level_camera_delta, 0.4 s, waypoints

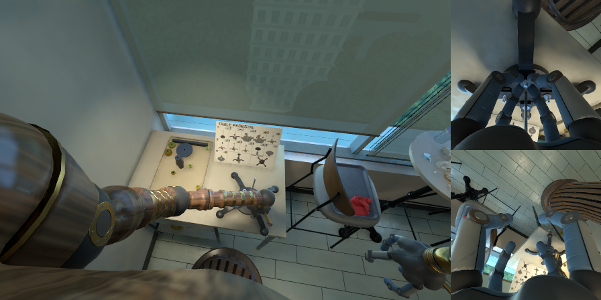R 555 769 32, 0 100 0, -95 0 31, 80, tips 0 -50 179, 50 0 179, 0 50 179, -50 0 179. L 167 1128 333, -5 99 14, -36 11 -93, 18, tips 0 18 179, 19 0 178, 0 -19 179, -19 0 179. Base. Camera 2052, 0 84 55, 100 0 0

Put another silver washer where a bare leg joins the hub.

R500500500500500500499t500500500i500500500m500500500r500500500 L500501500500500501502t500501500i502500500m500498500r498500500 B500500500
